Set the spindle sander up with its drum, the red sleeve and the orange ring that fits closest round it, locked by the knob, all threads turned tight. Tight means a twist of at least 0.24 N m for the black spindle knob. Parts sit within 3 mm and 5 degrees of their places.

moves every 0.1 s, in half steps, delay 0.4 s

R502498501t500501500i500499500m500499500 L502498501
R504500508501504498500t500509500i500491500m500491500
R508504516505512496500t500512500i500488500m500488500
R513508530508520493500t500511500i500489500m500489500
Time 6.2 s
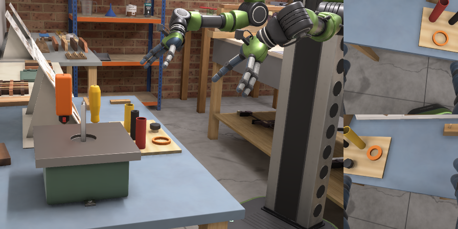C517 R487571646446570454447513583126t500425646i512574647m488574647e585525723 L542563541444579476461500592126t500575645i512426647m488426647e630520608

R518510543513530490500t500510499i500490499m500490499
R523510552512536487500t500511500i500489500m500489500
R523508557514540488500t500511500i500489500m500489500
R525510561511542488500t500512500i500488500m500488500
R523510562513544490500t500511500i500489500m500489500
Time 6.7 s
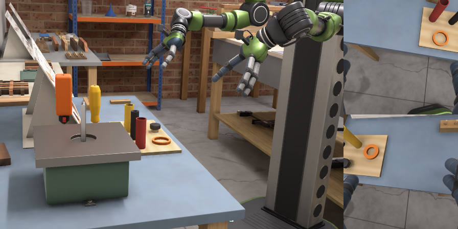C517 R488572649445573460453512587107t500438646i512561647m488561647e589525725 L542563541444579476461499592126t500575645i512426647m488426647e630520608

R526510562510544490500t500511500i500489500m500489500
R526510562509544492500t500507500i500494500m500494500
R528510566508544493500t500508499i500493499m500493499
R527510568508544493500t500503500i500496500m500497500
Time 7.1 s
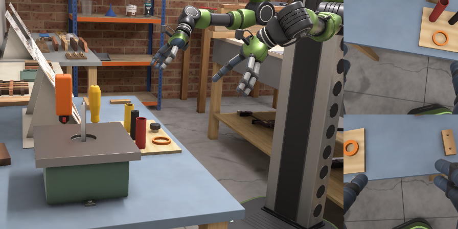C517 R491574659443580479475508596079t500451646i512547647m488547647e595524729 L542563541444579476461499592126t500575645i512426647m488426647e630520608

R529510569506544495500t500507499i500494499m500494499
R530512570506546495500t500518496i500486498m500486498
R530512570505546496500t500506500i500496500m500496500
R531512573504546498500t500496501i500502501m500502501
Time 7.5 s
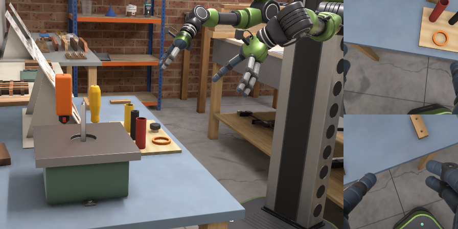C517 R496576670445583498500503600060t500461645i512538646m488538646e601522733 L542563541444579476461499592126t500575645i512426647m488426647e630520608

R529512574501546498500
R531514576500546500500
R532514574502546501500
R532514574500544503500
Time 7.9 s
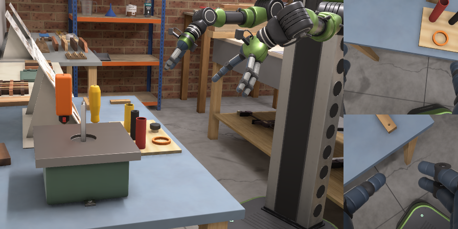C517 R501578682449585514526499596041t500472644i512530646m488530646e606520738 L542563541444579476461499592126t500575645i512426647m488426647e630520608

R528512566500540503500
R522508554499532504500
R515504536500522503500
hold
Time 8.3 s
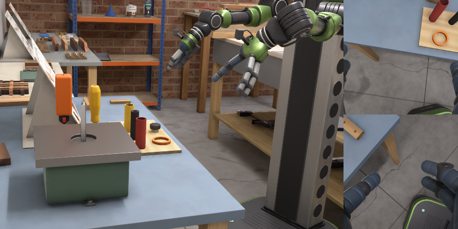C517 R506580694455585528551499586053t500464645i512534647m488535647e611517741 L542563541444579476461499592126t500575645i512426647m488426647e630520608

R504500508
hold
hold
hold
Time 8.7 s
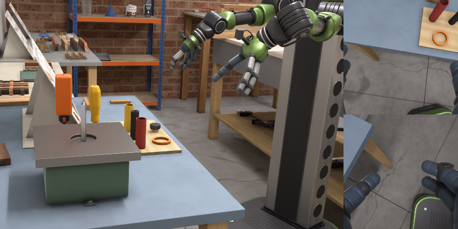C517 R509582703459584535565500576053t500464645i512534647m488535647e614516743 L542563541444579476461499592126t500575645i512426647m488426647e630520608

hold
R502500504
hold
hold
R503498502
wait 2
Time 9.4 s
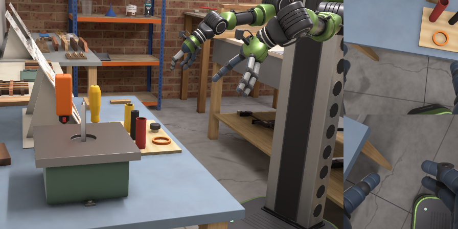C517 R510582703459584536566500575053t500464645i512534647m488535647e614516743 L542563541444579476460499592126t500575645i512426647m488426647e630520608

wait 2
B503503500
B509508500
B515515500
B521520500
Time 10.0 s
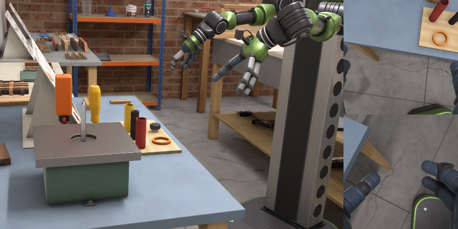C517 R510582703459584536566500575053t500464645i512534647m488535647e614515743 L542563541444579476460499592126t500575645i512426647m488426647e630520608

B527526500
B532530500
B536535499
B540539499
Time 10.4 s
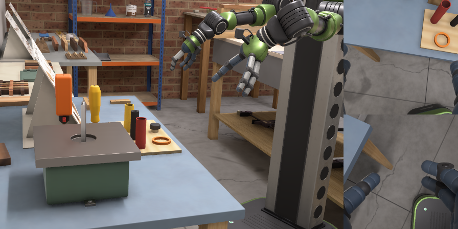C517 R509582699459584535566500576053t500464645i512534647m488535647e614515736 L541563536444579476460500592126t500575645i512426647m488426647e629520601

B544543499
B547545500
B550548500
B552550500
